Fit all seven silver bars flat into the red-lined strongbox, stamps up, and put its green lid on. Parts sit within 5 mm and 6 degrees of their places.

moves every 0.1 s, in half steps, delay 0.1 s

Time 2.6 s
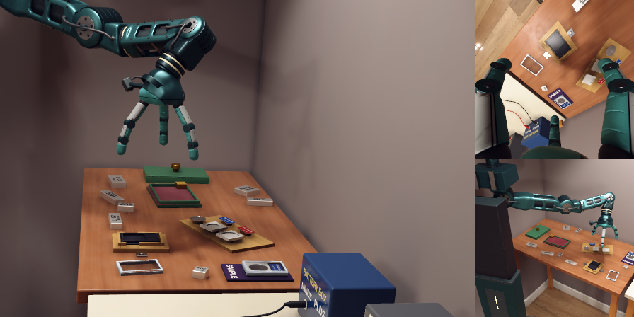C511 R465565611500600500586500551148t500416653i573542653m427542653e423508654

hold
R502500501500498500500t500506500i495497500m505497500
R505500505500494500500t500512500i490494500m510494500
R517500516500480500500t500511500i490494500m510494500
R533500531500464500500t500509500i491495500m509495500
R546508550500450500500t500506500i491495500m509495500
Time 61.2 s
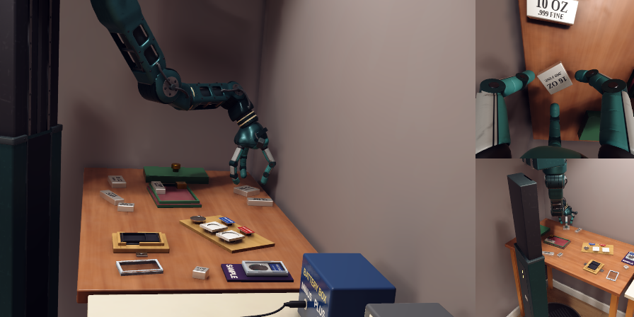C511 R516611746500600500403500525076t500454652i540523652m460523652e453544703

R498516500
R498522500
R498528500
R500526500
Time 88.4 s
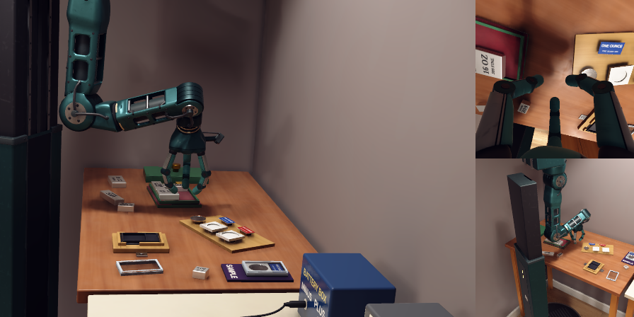C511 R476603676501600501500501400043t500470652i526515652m474515652e411559670

R522500368498550499500
R522500368498550499500
R520502369496548501500
R522502368496548501500
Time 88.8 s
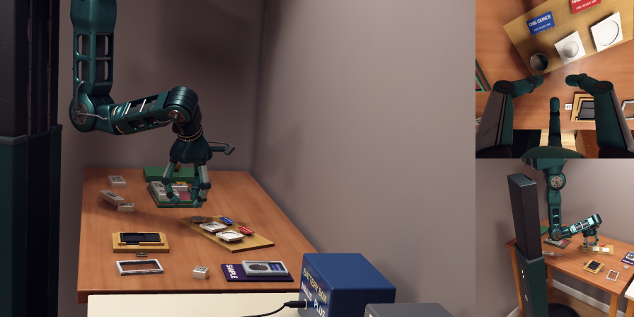C511 R480603649502600500465501406043t500470652i526515652m474515652e418559669

R522502368499548502500
R521500366500550502500
R522500368500550502500
R522500368498550500500
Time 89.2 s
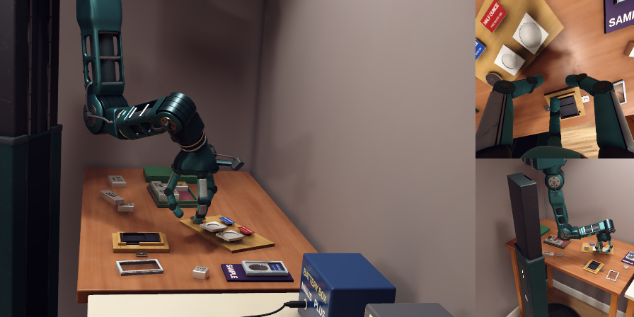C511 R484604622501600500435501424043t500470652i526515652m474515652e428558659

R521500371498550500500
R521500371498550500500
R519506382498546500500
R517514397498542500500
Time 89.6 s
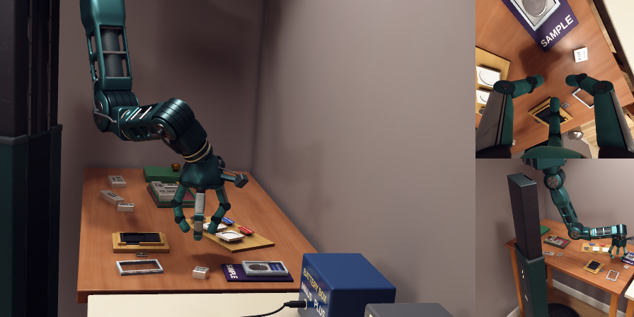C511 R488604595500600501412500452043t500470652i526515652m474515652e436553643

R512522425498534500500
R508528452498524499500
R505526478498512499500
R502518493
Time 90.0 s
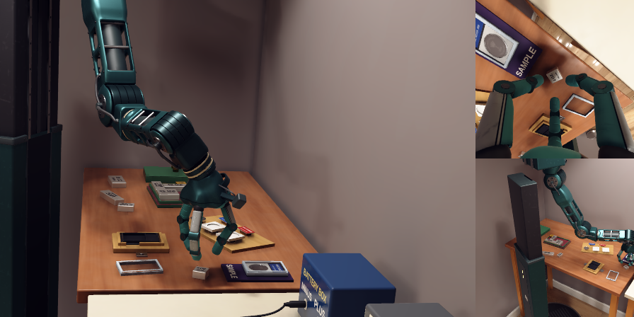C511 R491609581500600501404500472043t500470652i526515652m474515652e440548633

R502508500
hold
hold
R500500500500502500500
hold
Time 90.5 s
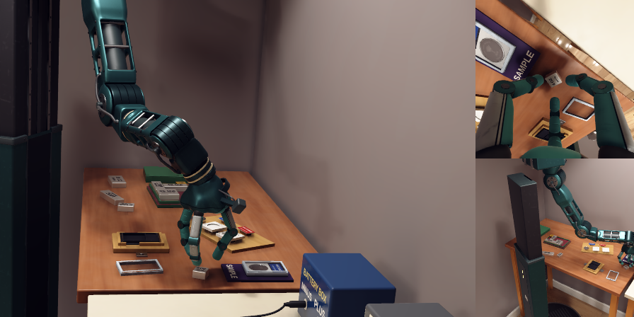C511 R491610581500600500404500473043t500470652i526515652m474515652e440548633

R500500500500500500500
hold
R500500500
hold
R500502500
R499506502
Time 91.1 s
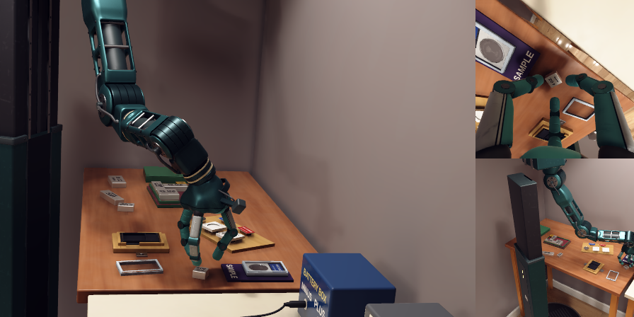C511 R491610581500600500404500473043t500470652i526515652m474515652e440548633

R499512502500498500500
R499522502
R500528500500498500500
R500530500
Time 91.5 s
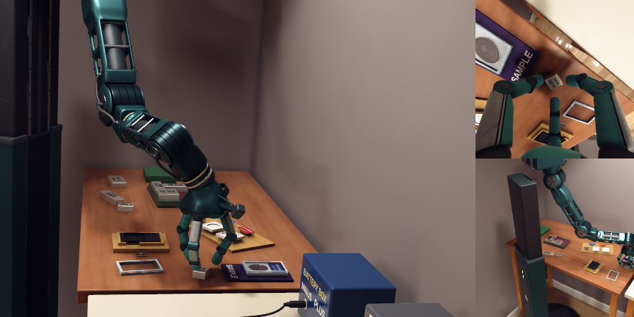C511 R491614581500600500404500472043t500470652i526515652m474515652e440548633

R500524500
R500516500
hold
R500502500
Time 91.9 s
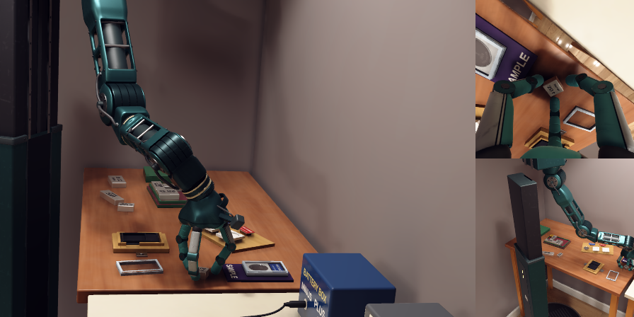C511 R491618581500600500404500472043t500470652i526515652m474515652e441547632

hold
Rt500505500i496498500m503498500
hold
Rt500505500m503498500
Rt500505500i496498500m503498500
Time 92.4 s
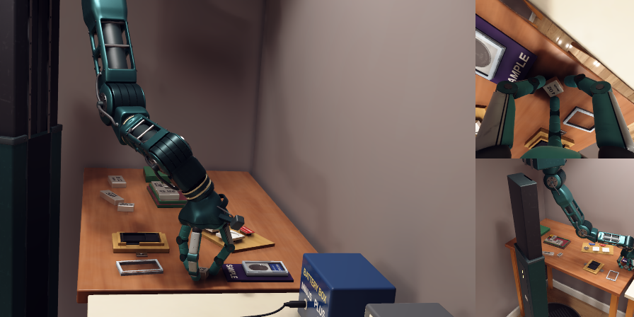C511 R491618581500600500404500472037t500474652i523513652m476514652e441547632

Rt500502500i496498500m503498500
Rt500499500m503498501
Ri496498500m499500500
Ri496498500
